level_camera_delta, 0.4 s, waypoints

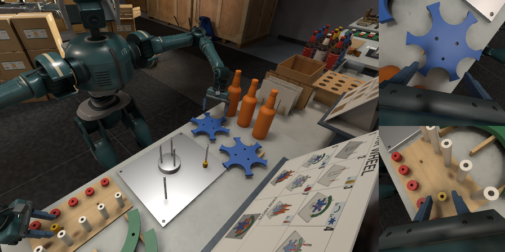R -428 682 277, 52 83 21, 37 0 -93, 48. L 160 646 879, -8 99 -15, -90 0 44, 110. Base. Camera 724, 2 65 76, 100 -3 0

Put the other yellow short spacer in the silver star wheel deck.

R507511503500500500500 L500500500 B500500500
